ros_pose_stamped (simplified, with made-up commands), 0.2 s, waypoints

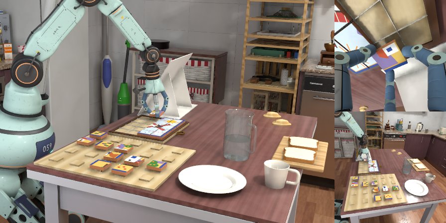R 413 260 52, 11 11 -99, -35 93 7, 51, tips 0 -35 146, 26 16 145, -30 17 146. Base. Camera 852 -1445 527, -22 94 -26, 97 23 4
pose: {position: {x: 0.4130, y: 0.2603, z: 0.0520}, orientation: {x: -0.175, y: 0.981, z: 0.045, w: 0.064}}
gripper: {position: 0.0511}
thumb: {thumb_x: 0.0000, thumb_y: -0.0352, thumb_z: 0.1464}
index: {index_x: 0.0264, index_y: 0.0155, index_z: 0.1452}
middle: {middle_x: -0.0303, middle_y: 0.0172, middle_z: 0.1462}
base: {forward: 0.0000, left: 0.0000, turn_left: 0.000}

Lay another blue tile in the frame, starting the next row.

pose: {position: {x: 0.4109, y: 0.2598, z: 0.0510}, orientation: {x: -0.176, y: 0.981, z: 0.041, w: 0.066}}
gripper: {position: 0.0365}
thumb: {thumb_x: 0.0000, thumb_y: -0.0292, thumb_z: 0.1451}
index: {index_x: 0.0253, index_y: 0.0136, index_z: 0.1451}
middle: {middle_x: -0.0237, middle_y: 0.0100, middle_z: 0.1441}
